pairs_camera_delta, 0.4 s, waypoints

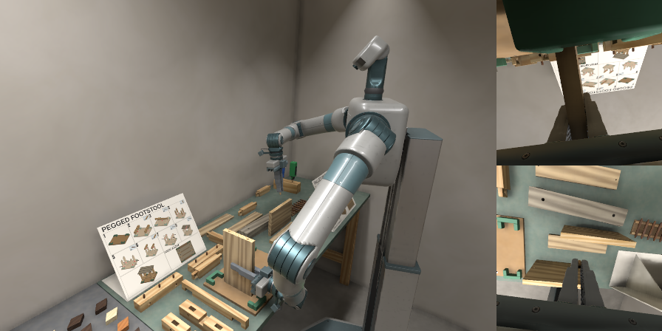R 164 122 1465, 13 95 29, 60 -31 74, 6. L -48 387 1110, -80 -21 56, -60 24 -76, 18. Base. Camera 823, 1 -95 -31

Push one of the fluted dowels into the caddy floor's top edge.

R: position x=-81 y=+23 z=-147 rotation rx=+0.0 ry=+0.0 rz=+2.6 grip=-6 | L: position x=+0 y=+2 z=-1 rotation rx=-0.4 ry=+0.0 rz=-0.4 grip=-18 | base forward=+0 left=+0 turn_left=+0.0
